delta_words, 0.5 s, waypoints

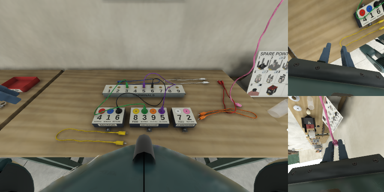R 416 -76 383, 71 61 35, -43 -2 90, 14. L -419 221 212, 22 94 25, 75 0 -66, 30. Base. Head 0 46. Camera 432, 0 72 70, 100 0 0

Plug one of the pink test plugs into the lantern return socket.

R right 23 up 42 near 1 tipaway 2 ccw 8 tipright 2 close 14 L right 0 B500500500 E501500
